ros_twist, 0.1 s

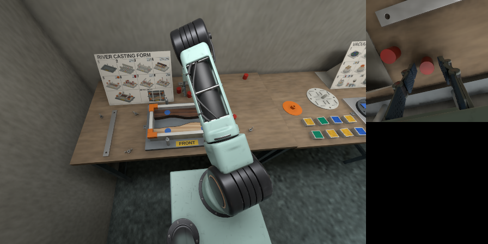R 638 29 875, 0 0 -100, -1 -100 0, 54. Base. Head -5 58. Camera -11 129 1552, 53 -5 -85, -9 -100 0

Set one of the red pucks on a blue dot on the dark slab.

twist: {linear: {x: -0.001, y: 0.000, z: 0.005}, angular: {x: 0.01, y: 0.02, z: 0.01}}
gripper: {position: 0.014}
cmd_vel: {linear: {x: 0.000, y: 0.000}, angular: {z: 0.00}}
head: {pan: 0.00, tilt: 0.00}
